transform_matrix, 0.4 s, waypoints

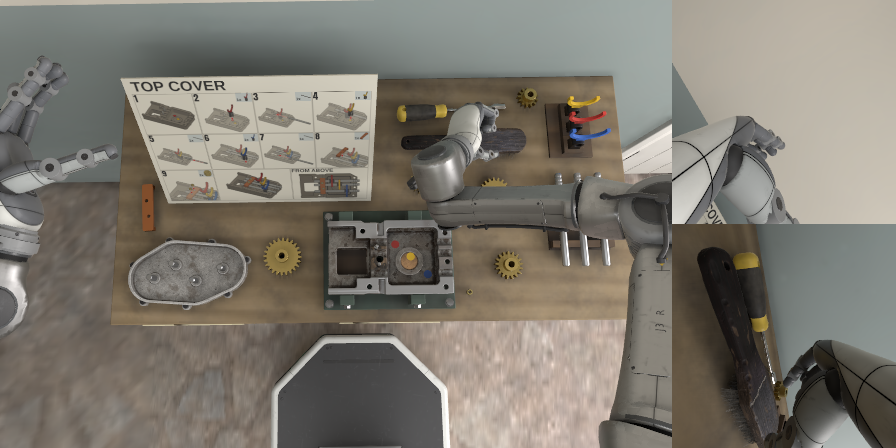R 677 -249 60, 4 -74 -67, 100 4 2, 41, tips 12 12 134, 16 90 135, 7 47 80, -11 44 71. L 549 348 509, 60 -80 9, -80 -60 3, 104, tips 9 10 133, 25 -112 135, 7 -113 135, -11 -113 131. Base. Camera 318 53 1051, 18 1 -98, -1 -100 -1
right matrix: -0.012 0.999 0.044 0.677 0.667 0.041 -0.744 -0.249 -0.745 0.021 -0.667 0.060; gripper: 0.041; thumb: 0.012 0.012 0.134; index: 0.016 0.090 0.135; middle: 0.007 0.047 0.080; ring: -0.011 0.044 0.071
left matrix: -0.031 -0.802 0.596 0.549 0.086 -0.596 -0.798 0.348 0.996 0.027 0.088 0.509; gripper: 0.104; thumb: 0.009 0.010 0.133; index: 0.025 -0.112 0.135; middle: 0.007 -0.113 0.135; ring: -0.011 -0.113 0.131
base: 0.000 0.000 0.000

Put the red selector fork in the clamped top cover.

right matrix: -0.012 0.999 0.042 0.678 0.666 0.039 -0.744 -0.249 -0.745 0.019 -0.666 0.070; ring: -0.011 0.043 0.070
left matrix: -0.031 -0.802 0.596 0.549 0.085 -0.596 -0.798 0.349 0.996 0.026 0.087 0.509
